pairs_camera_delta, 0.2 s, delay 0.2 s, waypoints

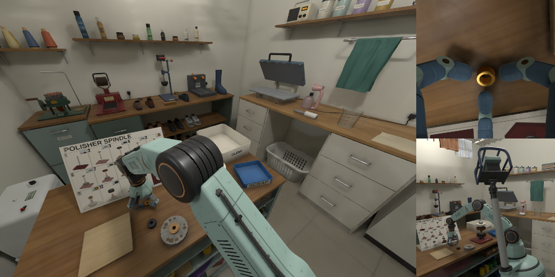R -284 302 648, 0 84 54, -95 -17 27, 34, tips 0 -25 132, 21 13 133, -22 12 132. Base. Camera 613, 0 -84 -54

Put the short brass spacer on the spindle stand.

position x=+0 y=+7 z=+4 rotation rx=+0.1 ry=+0.0 rz=+0.1 grip=-14 thumb thumb_x=+0 thumb_y=+7 thumb_z=+0 index index_x=-7 index_y=-4 index_z=+0 middle middle_x=+6 middle_y=-3 middle_z=+0 | base forward=+0 left=+0 turn_left=+0.0
